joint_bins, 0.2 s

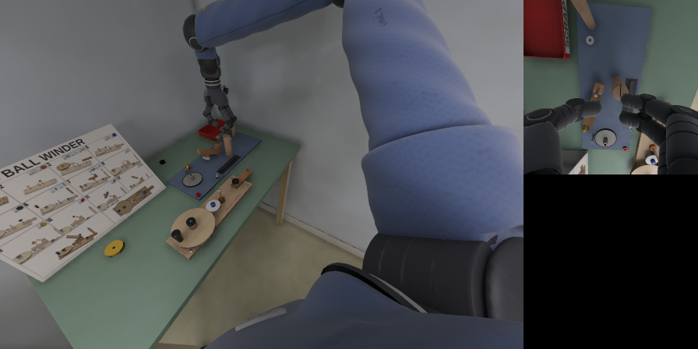R joints 123 25 -129 88 -68 32 -65, 864 -200 161, -2 1 -100, -84 -54 1, 27, tips 0 -25 158, 15 24 160, -15 24 160. Torso joints 589. Base. Camera 130 -42 577, 63 -32 -70, -45 -89 0

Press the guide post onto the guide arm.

124 121 117 99 128 139 105 45 128 128 128 128 128 128 128 128 128 127 128 128 128
